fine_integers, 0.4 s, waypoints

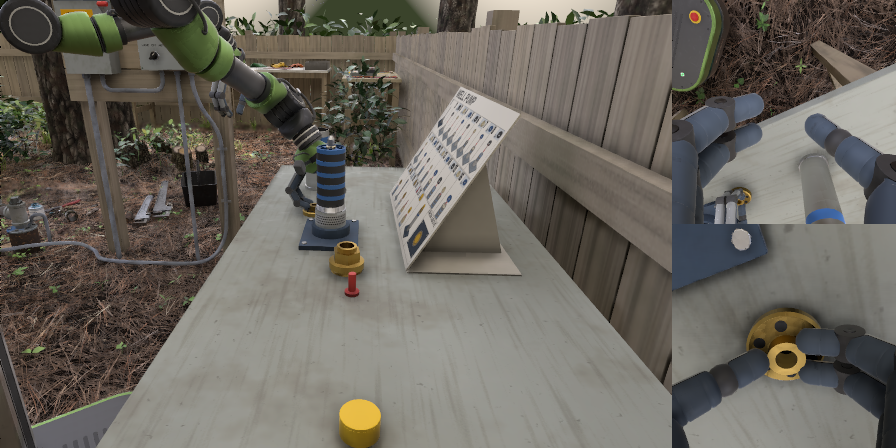R 561 -107 10, 0 0 -100, -61 79 0, 17, tips 0 -18 129, 12 16 131, -12 16 131. L 521 222 192, 0 0 -100, 94 34 0, 29, tips 0 24 145, 12 -23 147, -12 -23 146. Base. Camera 34 -935 365, 54 76 -37, 82 -57 1
56140,-10695,1034,-10155,29719,-41,1698,0,-1797,12900,1151,1599,13104,-1152,1621,13101,52093,22153,19226,17974,25746,-42,2898,0,2351,14499,1152,-2253,14675,-1151,-2261,14642,0,0,0

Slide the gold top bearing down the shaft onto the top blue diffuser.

56135,-10706,1570,-10153,29738,-12,39,0,-997,12500,1152,1044,12788,-1151,1079,12734,52130,22135,19222,17979,25752,-37,2921,0,2448,14495,1152,-2304,14675,-1152,-2317,14638,-7,17,2
